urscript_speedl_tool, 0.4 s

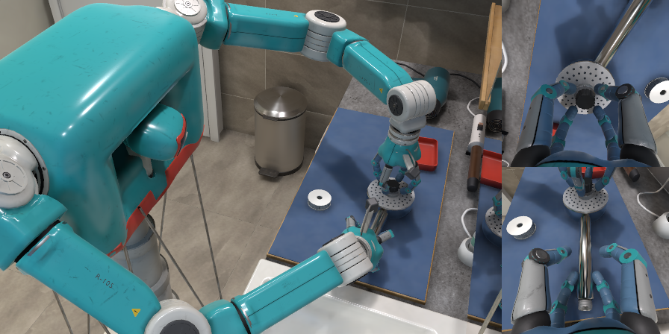R 217 783 659, 36 64 68, 41 55 -73, 46, tips 0 -36 123, 35 0 123, 0 24 125, -24 0 125. L 295 756 806, 0 100 0, -68 0 -73, 39, tips 0 26 123, 26 0 123, 0 -26 123, -26 0 123. Base. Camera 832, -1 66 75, 100 2 0

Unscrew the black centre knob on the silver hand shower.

speedl(in_tool([0.000, 0.000, 0.000, 0.00, 0.00, 0.00]), a=5) # right
rq_move(192) # right
set_thumb([0.000, 0.000, 0.000]) # right
set_index([0.000, 0.000, 0.000]) # right
set_middle([0.000, 0.000, 0.000]) # right
set_ring([0.000, 0.000, 0.000]) # right
speedl(in_tool([0.000, 0.000, 0.001, -0.01, 0.00, 2.19]), a=5) # left
rq_move(176) # left
set_thumb([0.000, 0.000, 0.000]) # left
set_index([0.000, 0.000, 0.000]) # left
set_middle([0.000, 0.000, 0.000]) # left
set_ring([0.000, 0.000, 0.000]) # left
set_base([0.000, 0.000, 0.000])
